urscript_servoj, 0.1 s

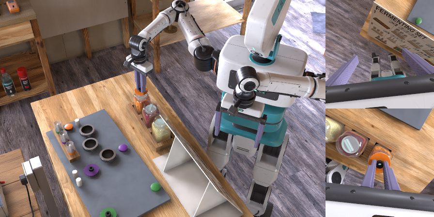R joints 75 141 -76 130 -78 86 9, 123 -522 159, 0 0 -100, -32 -95 0, 20. L joints 128 9 -97 71 -54 102 -117, 440 18 375, 0 0 -100, 0 -100 0, 128. Torso joints 407. Base. Camera 1362 165 1374, -66 -30 -69, -41 91 -1
servoj([1.3023, 2.4559, -1.3231, 2.2657, -1.3612, 1.4995, 0.1558]) # right
rq_move(215) # right
servoj([2.2400, 0.1591, -1.6931, 1.2368, -0.9401, 1.7735, -2.0374]) # left
rq_move(0) # left
set_torso([0.407])
set_base([0.000, 0.000, 0.0000])

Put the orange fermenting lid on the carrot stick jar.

servoj([1.3146, 2.4533, -1.3455, 2.2699, -1.3797, 1.4928, 0.1593]) # right
rq_move(255) # right
servoj([2.2408, 0.1580, -1.6926, 1.2342, -0.9395, 1.7753, -2.0383]) # left
